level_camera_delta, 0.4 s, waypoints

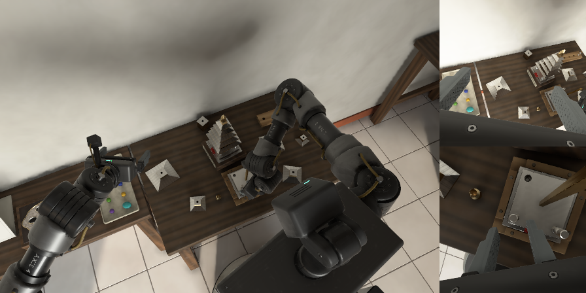R 84 1210 467, -30 93 22, 60 1 80, 37. L -269 778 400, 7 65 76, 100 0 -9, 110. Base. Camera 2095, -1 88 47, 100 2 0

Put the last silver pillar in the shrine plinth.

R508487438500525499500 L499500499 B500500500
